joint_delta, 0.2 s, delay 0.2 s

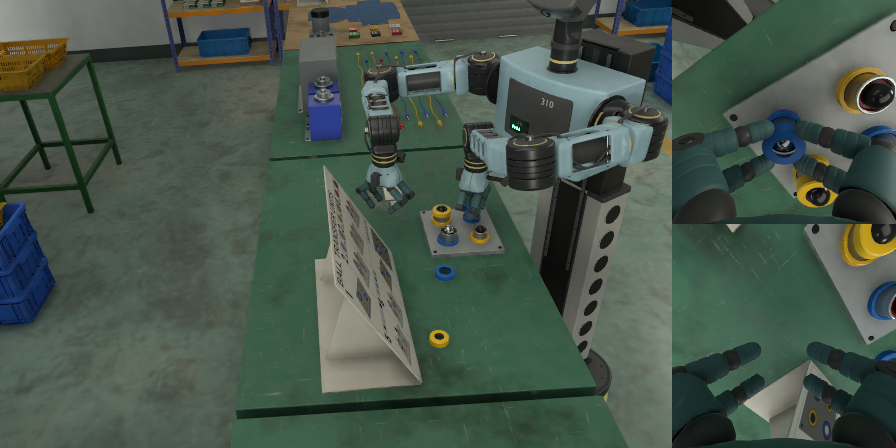R joints 83 42 -85 105 85 -92 -52, 457 -142 86, 0 0 -100, -42 91 0, 40, tips 19 -28 112, 19 28 112, -19 27 112, -19 -27 112. L joints 93 -1 -105 117 -95 76 150, 233 -67 32, 0 0 -100, 85 53 0, 16, tips 19 16 107, 19 -16 108, -19 -16 108, -19 17 108. Torso joints 687. Base. Camera 1149 907 889, -38 -74 -56, -87 50 -6

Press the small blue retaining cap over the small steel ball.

R500500500499500500499501t500500500i500500500m500500500r500500500 L488496482491483488500485t500486489i500521479m500521480r500478481 B500500500
